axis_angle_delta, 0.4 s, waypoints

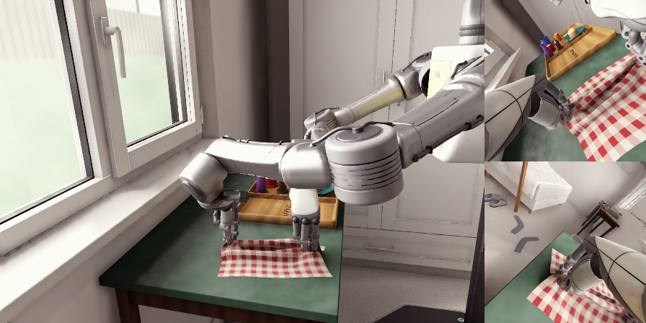R 431 284 784, 0 1 -100, -11 99 1, 0, tips 17 39 133, 26 51 135, 4 48 134, -11 47 60. L 632 307 795, 0 0 -100, -5 100 0, 0, tips 18 -48 132, 26 -60 136, 6 -56 134, -11 -47 60. Base. Camera 358 1071 1242, 27 -92 -29, -96 -27 -5

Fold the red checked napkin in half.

right position: -0.1 0.1 2.6; rotation: -1.00 0.06 0.06 0.5; thumb: 0.2 1.7 -0.7; index: -0.4 -0.9 -0.4; middle: 0.2 -0.8 -0.5; ring: 0.0 0.0 0.0
left position: 0.1 0.1 1.5; rotation: -0.02 0.04 1.00 2.9; thumb: 0.1 -1.2 -0.5; index: -0.3 1.2 -0.5; middle: 0.0 0.7 -0.5; ring: 0.0 0.0 0.0
base: 0.0 0.0 0.0
